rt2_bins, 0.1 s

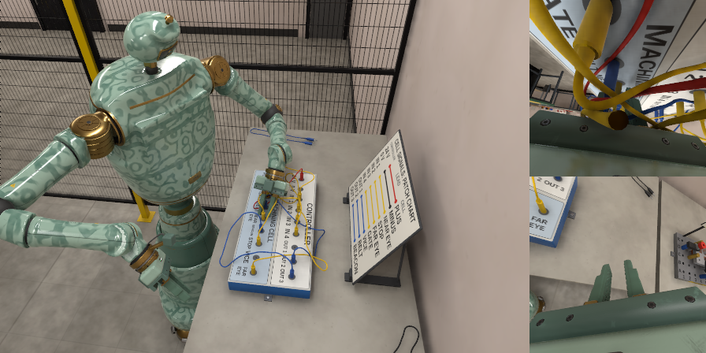R 479 -347 187, 68 18 -71, 66 -55 50, 22. L 404 71 73, 18 -67 -72, 97 26 0, 22. Base. Camera 961 -602 1024, -47 58 -67, 79 62 -2

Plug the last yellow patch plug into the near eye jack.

0 128 128 128 128 128 128 205 126 136 141 128 128 128 205 128 128 128
